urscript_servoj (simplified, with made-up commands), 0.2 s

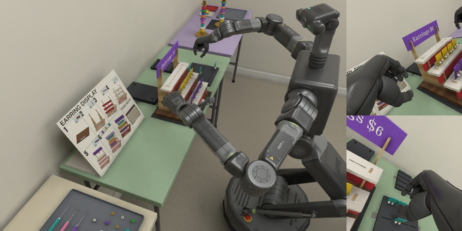R joints 104 45 -90 101 -124 70 -116, 603 -193 213, 18 1 -98, 98 -5 18, 11, tips 15 29 124, 15 66 126, 7 44 75, -10 40 65, -22 39 59. L joints 39 75 -23 109 106 -39 -8, 509 291 224, 30 -48 -82, -78 37 -50, 30, tips 15 -25 125, 21 -70 126, 4 -69 125, -13 -70 121, -28 -72 109. Torso joints 242. Base. Camera 106 1131 977, 34 -68 -66, -89 -45 0
right: servoj([1.8103, 0.7936, -1.5642, 1.7553, -2.1599, 1.2285, -2.0223])
right: rq_move(227)
right: set_thumb([0.015, 0.029, 0.124])
right: set_index([0.015, 0.066, 0.126])
right: set_middle([0.007, 0.044, 0.075])
right: set_ring([-0.010, 0.040, 0.065])
right: set_little([-0.022, 0.039, 0.059])
left: servoj([0.6768, 1.3134, -0.3954, 1.8946, 1.8466, -0.6831, -0.1430])
left: rq_move(175)
left: set_thumb([0.015, -0.025, 0.125])
left: set_index([0.021, -0.070, 0.126])
left: set_middle([0.004, -0.069, 0.125])
left: set_ring([-0.013, -0.070, 0.121])
left: set_little([-0.028, -0.072, 0.109])
set_torso([0.242])
set_base([0.000, 0.000, 0.0000])

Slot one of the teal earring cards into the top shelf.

right: servoj([1.7436, 0.9029, -1.5813, 1.7457, -2.1878, 1.1143, -2.0928])
right: rq_move(229)
right: set_thumb([0.015, 0.030, 0.125])
right: set_index([0.015, 0.066, 0.125])
right: set_little([-0.021, 0.039, 0.059])
left: servoj([0.6781, 1.3120, -0.3961, 1.8935, 1.8453, -0.6846, -0.1429])
left: rq_move(173)
left: set_thumb([0.015, -0.024, 0.125])
left: set_index([0.021, -0.070, 0.125])
left: set_middle([0.004, -0.070, 0.125])
left: set_little([-0.027, -0.072, 0.109])
set_base([0.000, 0.000, 0.0001])
